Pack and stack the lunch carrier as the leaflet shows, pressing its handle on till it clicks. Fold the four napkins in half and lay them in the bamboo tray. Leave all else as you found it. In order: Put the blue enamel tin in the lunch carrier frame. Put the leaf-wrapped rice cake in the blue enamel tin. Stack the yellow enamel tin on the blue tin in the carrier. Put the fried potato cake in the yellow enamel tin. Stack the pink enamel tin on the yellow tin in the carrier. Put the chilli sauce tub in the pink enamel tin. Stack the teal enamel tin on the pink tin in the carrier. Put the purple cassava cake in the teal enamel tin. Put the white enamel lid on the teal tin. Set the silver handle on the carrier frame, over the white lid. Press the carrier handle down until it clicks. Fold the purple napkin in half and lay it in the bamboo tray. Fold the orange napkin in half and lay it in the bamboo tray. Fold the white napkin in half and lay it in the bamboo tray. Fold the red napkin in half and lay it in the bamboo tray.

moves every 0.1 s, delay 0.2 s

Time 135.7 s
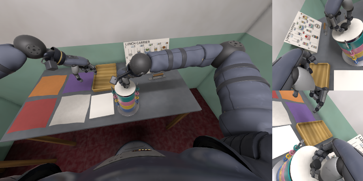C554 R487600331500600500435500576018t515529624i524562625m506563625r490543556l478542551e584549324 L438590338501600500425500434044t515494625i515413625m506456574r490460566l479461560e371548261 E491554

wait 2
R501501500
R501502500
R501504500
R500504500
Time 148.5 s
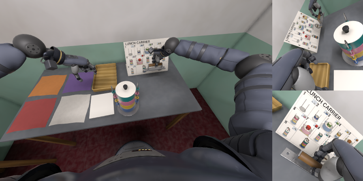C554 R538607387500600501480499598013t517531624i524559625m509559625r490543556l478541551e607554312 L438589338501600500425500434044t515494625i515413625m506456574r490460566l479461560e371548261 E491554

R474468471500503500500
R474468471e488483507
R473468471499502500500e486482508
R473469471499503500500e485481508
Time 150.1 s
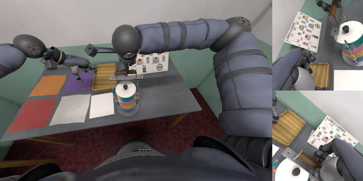C554 R490578334500600501488499599013t517531624i525559625m506558625r490543556l478541551e573533325 L438589338501600500425500434044t515494625i515413625m506456574r490460566l479461560e371548261 E491554

R499512498
R500509500t504538481m499481490
R500504500
hold
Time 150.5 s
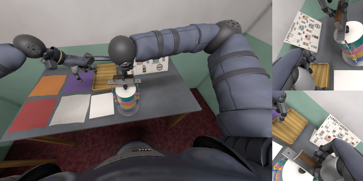C554 R488583331500600501488499599013t517531624i525559625m506558625r490543556l478541551e569535326 L438589338501600500425500434044t515494625i515413625m506456574r490460566l479461560e371548261 E491554

Rt503538481m494479487
hold
hold
R501500500i496484493m497480489
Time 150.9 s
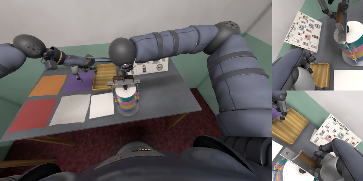C554 R488583331500600501488499599013t517531624i525559625m508558625r490543556l478541551e569536326 L438589338501600500425500434044t515494625i515413625m506456574r490460566l479461560e371548261 E491554

R500501500500499500500
R500503500500498500500
R501503500500498499500i496483493m500482490
R501503500500498499500
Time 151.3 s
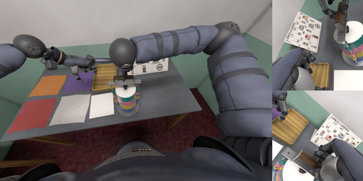C554 R488584331500600501487499599013t517531624i525560625m505558625r490543556l478541551e569536326 L438589338501600500425500434044t515494625i515413625m506456574r490460566l479461560e371548261 E491554

R500502501500497500500
R500502501t503538482m503483492
R501502500499499499500
R501501499499499499500
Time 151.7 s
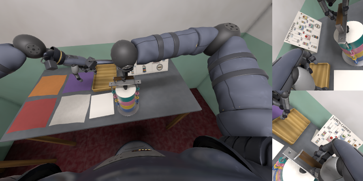C554 R488585332501600501483499599013t517531624i525560625m501558625r490543556l478541551e570537326 L438589338501600500425500434044t515494625i515413625m506456574r490460566l479461560e371548261 E491554

hold
Rt502537482i496482493m503482490
hold
hold
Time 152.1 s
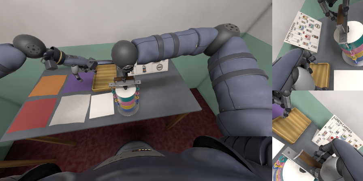C554 R488586332502600500482500598013t517531624i525560625m502558626r490543556l478541551e571537326 L438589338501600500425500434044t515494625i515413625m506456574r490460566l479461560e371548261 E491554

hold
R500499500500499500500t501537482i497481492
R500499500501498501500
hold
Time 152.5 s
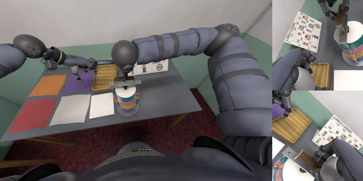C554 R488586332502600500482500598013t516531624i524560626m502558626r490543556l478541551e571537326 L438589338501600500425500434044t515494625i515413625m506456574r490460566l479461560e371548261 E491554

R500500499500498500500
Rt501537482m503481489
R499499499500498501500
R499499500500498501500
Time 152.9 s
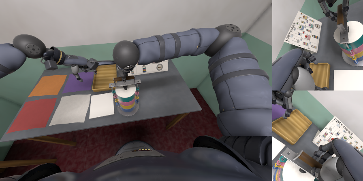C554 R488586332501600501479500598013t516531624i525559625m502558626r490543556l478541551e571538326 L438589338501600500425500434044t515494625i515413625m506456574r490460566l479461560e371548261 E491554

R500499500500498501500
Ri494485493m496478488
hold
Rt508536483i496484493
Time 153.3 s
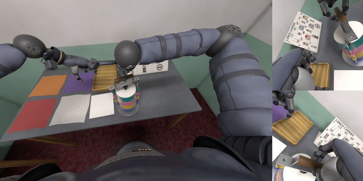C554 R487586332500600501476499597012t512532624i526557625m509561626r490543556l478541551e573538326 L438589338501600500425500434044t515494625i515413625m506456574r490460566l479461560e371548261 E491554

hold
hold
R500498500t508530488i496488495m498481490
R500496500t507523491i496491496m498484492r500501499
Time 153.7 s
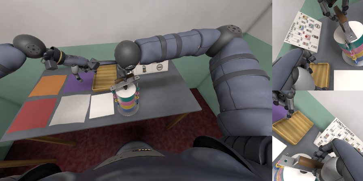C554 R487586332500600501476499597012t511532624i525558625m507561626r490543556l478541551e573538326 L438589338501600500425500434044t515494625i515413625m506456574r490460566l479461560e371548261 E491554

R500494499t507519494i497493498m497486494
R500494499t505516495i498493498m496488494
R500495500t504516496
R500495500t502516495m499490495
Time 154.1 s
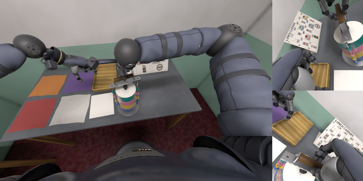C554 R487584331500600501476499597014t516531624i524560626m506559626r490543556l478541551e573537326 L438589338501600500425500434044t515494625i515413625m506456574r490460566l479461560e371548261 E491554

Rt501516495i499492497m500491496
hold
hold
Rt501515496i499493498
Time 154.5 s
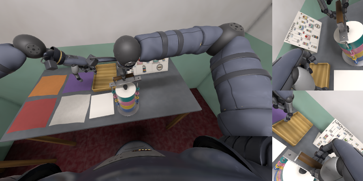C554 R487583332500600501476499597014t516530624i523560625m506559625r490543556l478541551e573537326 L438589338501600500425500434044t515494625i515413625m506456574r490460566l479461560e371548261 E491554

Rm499492496
hold
hold
hold
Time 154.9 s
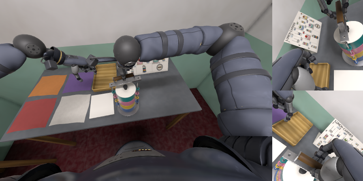C554 R487583332500600501476499597014t515530625i523560625m506559625r490543556l478541551e573537326 L438589338501600500425500434044t515494625i515413625m506456574r490460566l479461560e371548261 E491554

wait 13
R501500500499500501500
hold
R501501500498501502500
R500502500498501503500
R500503500498501503500
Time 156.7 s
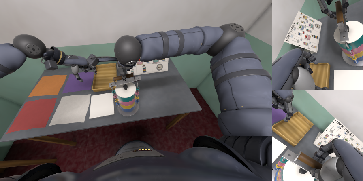C554 R488583332499600500476500597014t515530625i523560625m506559625r490543556l478541551e573537326 L438589338501600500425500434044t515494625i515413625m506456574r490460566l479461560e371548261 E491554

R501502500498501503500
R501502500498501503500t500515496m500492497
R501502500498501503500
R500502500498501502500
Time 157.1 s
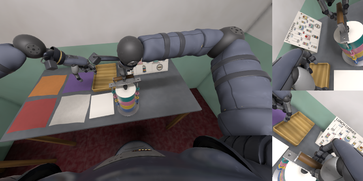C554 R488584332495600497478502597014t515530625i523560625m506559625r490543556l478541551e575539325 L438589338501600500425500434044t515494625i515413625m506456574r490460566l479461560e371548261 E491554

R500502500498501502500e503499499
R500502500498501502500e503499499
R501501500498501502500
hold
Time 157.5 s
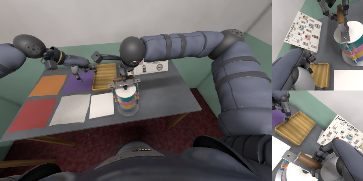C554 R487585332491599494479504598014t515530625i523559625m507559626r490543556l478541551e577540325 L438589338501600500425500434044t515494625i515413625m506456574r490460566l479461560e371548261 E491554

hold
hold
hold
R499500500500503499500
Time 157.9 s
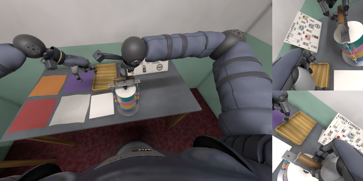C554 R488586332489599492480506598014t514530625i523559625m507559626r490543556l478541551e578541325 L438589338501600500425500434044t515494625i515413625m506456574r490460566l479461560e371548261 E491554

R499501500501506498500
hold
hold
R501502499t502516495i499494498m499491496
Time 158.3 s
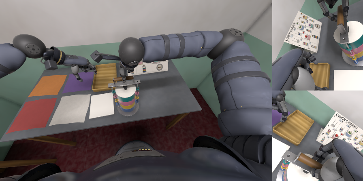C554 R487586332490599493485505599014t514530625i523559625m507559626r490543556l478541551e576540326 L438589338501600500425500434044t515494625i515413625m506456574r490460566l479461560e371548261 E491554

R501504499
R500504500
R500504500
hold
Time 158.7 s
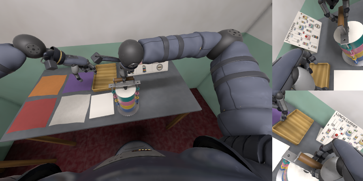C554 R487588332490599493485505599014t515530625i523560625m506559626r490543556l478541551e575541326 L438589338501600500425500434044t515494625i515413625m506456574r490460566l479461560e371548261 E491554

R500500500
hold
hold
R500501500
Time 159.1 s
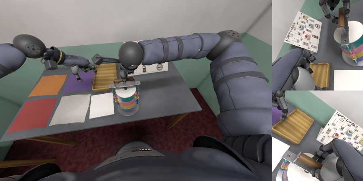C554 R487589332490599493485505599014t515530625i523560625m506559626r490543556l478541551e575542326 L438589338501600500425500434044t515494625i515413625m506456574r490460566l479461560e371548261 E491554

R500502500
R500503499
R500503499
R500503500
R500503500
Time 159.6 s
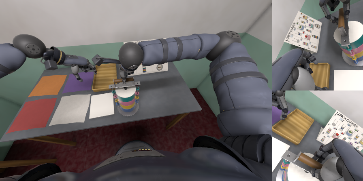C554 R487589332490599493485505599014t515530625i523560625m506559626r490543556l478541551e575542326 L438589338501600500425500434044t515494625i515413625m506456574r490460566l479461560e371548261 E491554

R500504500
R500505500
R500506500
R500505501
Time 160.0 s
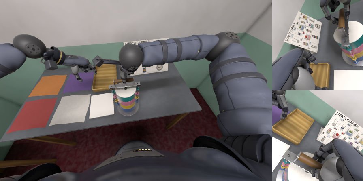C554 R487590332490599494485505599014t515531624i523560625m506559626r490543556l478541551e575543326 L438589338501600500425500434044t515494625i515413625m506456574r490460566l479461560e371548261 E491554

R500502501t501511497i499494498m500494497
Rt501508498
hold
Ri500495499
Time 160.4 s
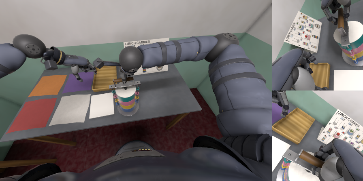C554 R487592332490599493485505599003t515537623i523556624m506553623r490543556l478541551e575544326 L438589338501600500425500434044t515494625i515413625m506456574r490460566l479461560e371548261 E491554

Rt500506498i500496499m500498499
Rt500502500i500499500m500499500
Rt500499500i499501500m500501500
Rt500498500i499503500m500503500
Rt500497500i500504500m500504500
Rt500497500i500505500m500505500
Rt500488500i501511500m500514501r500498504l500499502
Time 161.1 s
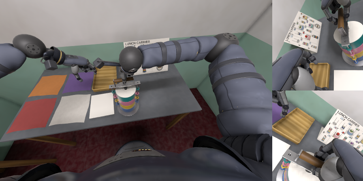C554 R487592332490599493485505599006t515535624i523557625m506554623r490543556l478541551e575544326 L438589338501600500425500434044t515494625i515413625m506456574r490460566l479461560e371548261 E491554

Rt500487500i501510501m500513502r500499503l501498505
Ri501508500m500510501r500498506l500499504
Rt500498501m500504501r500499503
Ri500502500m500502500r500500502l500500502
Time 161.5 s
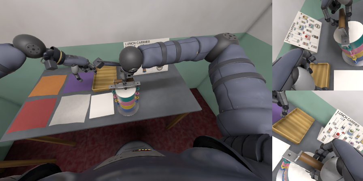C554 R487592332490599494485505599028t515524624i523567625m506567624r490542559l478540553e575544326 L438589338501600500425500434044t515494625i515413625m506456574r490460566l479461560e371548261 E491554

Rr500500502
hold
Rr500500502l501500502
Rr500500502
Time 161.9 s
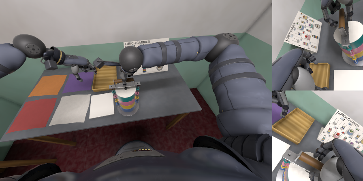C554 R487592332490599493485505599035t515522625i524571625m506571625r490541563l478540557e575544326 L438589338501600500425500434044t515494625i515413625m506456574r490460566l479461560e371548261 E491554

hold
R501497499l500500501
R501493499r500499501
R500489500l500499501
R500487500t500502499
R500486500500500499500i500499500
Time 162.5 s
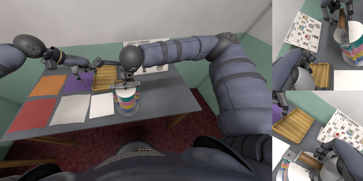C554 R487590332490599493485505599034t515522625i524572625m506571625r490541565l478540559e576542326 L438589338501600500425500434044t515494625i515413625m506456574r490460566l479461560e371548261 E491554

R500486499501500498500t500502499i500497500m500498500
R499489499502500497500t500504500i500499500m500499500
R499492498503499496500t500501500i500498500m500498500
R499493499503499496500t500501500m500499500
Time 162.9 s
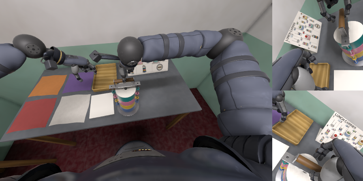C554 R487585332492599494485505599032t515524624i524570625m506571625r490540566l478539560e575540326 L438589338501600500425500434044t515494625i515413625m506456574r490460566l479461560e371548261 E491554

R499493499503499496500t500505499i500496499m500497499r500500498l501501498
R500495499503500497500t500499500i500501500m500501500r500500501l501500500
R500496499502500498500t500504500i500498500m500498500r500500499l500500499
Rt499499501m500499501r500500501l500500501
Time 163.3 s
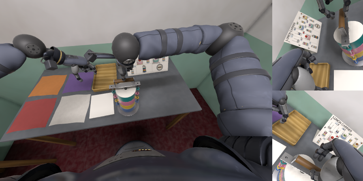C554 R487582331498600498484501599027t515527624i524568625m506568625r490540565l479539559e572536326 L438589338501600500425500434044t515494625i515413625m506456574r490460566l479461560e371548261 E491554

R500499500500500499500t500502500i500499500m500499500
Rt500499500i500499500m500499500
Rm500499500
hold
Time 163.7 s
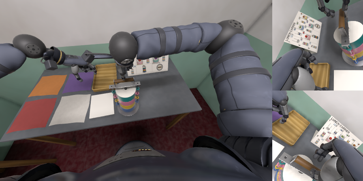C554 R487580331500600500484500599024t515528624i524567625m506567625r490540566l479539559e570535326 L438589338501600500425500434044t515494625i515413625m506456574r490460566l479461560e371548261 E491554

hold
R500503500t500503500i500496500m500496500
R500505500
R500505500t500503500i500496500m500496500
R500504500t500503500i500496500m500496500
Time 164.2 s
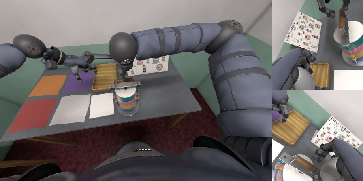C554 R487581331500600500484500599020t515529624i524564625m506564625r490540566l479539560e570535326 L438589338501600500425500434044t515494625i515413625m506456574r490460566l479461560e371548261 E491554

R500504500i500496500m500496500
R500503500t500503500i500496500m500496500
R500502500t500503500i500496500m500495500e501498500
R500502500t500503500i500496500m500496500e501498500
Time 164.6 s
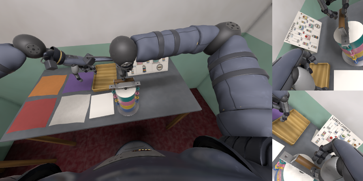C554 R487583331500600500484500599012t515532624i524559625m506559625r490540566l479539560e570536326 L438589338501600500425500434044t515494625i515413625m506456574r490460566l479461560e371548261 E491554

R501502500t500503500i500496500m500495500e501500500
R501503500t499503500i500495500m500495500e501501500
R500502500t499503500i500496500m500496500
R500502500t500503500i500497500
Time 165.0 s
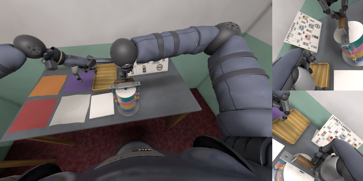C554 R487584331500600500484500599003t516536624i524554625m506554625r490540566l479539560e570536326 L438590338501600500425500434044t515494625i515413625m506456574r490460566l479461560e371548261 E491554

R500502500t500504500
R500503499
R500504499t500504500
R500506499t500502499i499498499m500499500
